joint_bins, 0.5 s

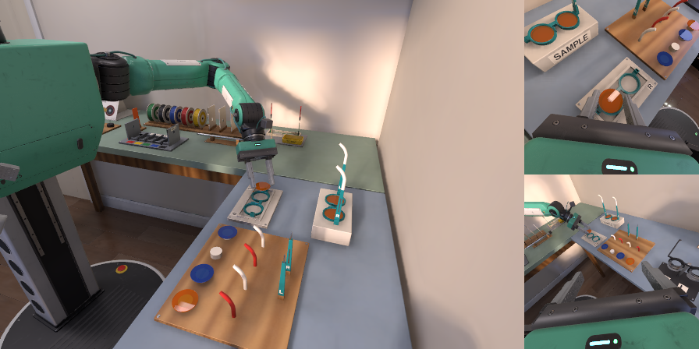R joints 29 49 3 141 -90 82 6, 434 -203 266, 44 72 -53, 84 -55 -5, 110. L joints 77 75 -89 119 -97 41 -3, 558 296 57, 45 -47 -76, -72 -69 0, 45. Torso joints 547. Base. Camera 839 -321 456, -37 80 -48, 90 43 2

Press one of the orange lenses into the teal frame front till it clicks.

128 128 128 128 128 128 128 255 124 127 127 126 125 124 127 95 128 128 128 128
